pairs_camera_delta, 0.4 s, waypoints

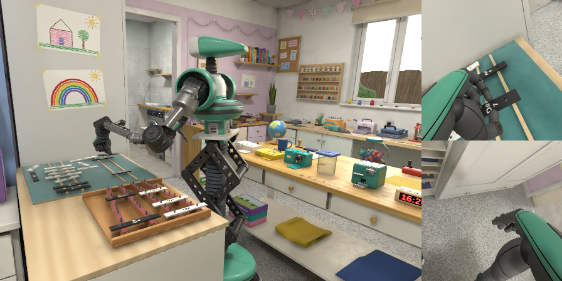R -217 7 1810, 24 94 25, -93 15 33, 96, tips 15 -12 123, 21 106 124, 4 106 125, -13 107 122, -28 104 102. L -543 78 1409, 12 94 33, 63 18 -76, 8, tips 18 -30 107, 18 -62 108, 7 -45 63, -10 -41 57, -22 -41 51. Base. Camera 442, 3 -98 -20

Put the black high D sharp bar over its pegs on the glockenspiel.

R: position x=+0 y=+0 z=-1 thumb thumb_x=+0 thumb_y=+0 thumb_z=+0 | L: position x=+43 y=+6 z=-86 rotation rx=+0.0 ry=+0.3 rz=-0.3 grip=-8 thumb thumb_x=+0 thumb_y=-6 thumb_z=-4 index index_x=+2 index_y=+9 index_z=-4 middle middle_x=+0 middle_y=+0 middle_z=-1 ring ring_x=-1 ring_y=-1 ring_z=-1 little little_x=+0 little_y=+0 little_z=-1 | base forward=+0 left=+0 turn_left=+0.0
